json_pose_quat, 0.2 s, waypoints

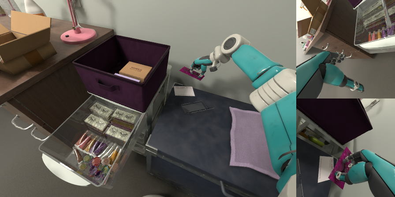R 456 -373 141, 2 1 -100, 93 36 2, 14, tips 10 14 82, 10 48 82, 4 29 48, -7 26 43, -14 26 39. L 312 285 127, 0 0 -100, -100 0 0, 63, tips 10 8 81, 14 -69 82, 3 -70 83, -8 -70 80, -19 -69 68. Camera 158 -31 455, 61 -26 -75, -39 -92 0
{"right": {"position": [0.456, -0.373, 0.141], "rotation": [0.004, 0.567, 0.823, 0.012], "gripper": 0.014, "thumb": [0.010, 0.014, 0.082], "index": [0.010, 0.048, 0.082], "middle": [0.004, 0.029, 0.048], "ring": [-0.007, 0.026, 0.043], "little": [-0.014, 0.026, 0.039]}, "left": {"position": [0.312, 0.285, 0.127], "rotation": [0.002, 0.707, -0.707, -0.002], "gripper": 0.063, "thumb": [0.010, 0.008, 0.081], "index": [0.014, -0.069, 0.082], "middle": [0.003, -0.070, 0.083], "ring": [-0.008, -0.070, 0.080], "little": [-0.019, -0.069, 0.068]}}

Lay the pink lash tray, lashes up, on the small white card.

{"right": {"position": [0.457, -0.373, 0.137], "rotation": [0.004, 0.568, 0.823, 0.011], "gripper": 0.010, "thumb": [0.010, 0.017, 0.082], "index": [0.010, 0.045, 0.082]}, "left": {"position": [0.312, 0.286, 0.123], "rotation": [0.002, 0.707, -0.707, -0.001]}}
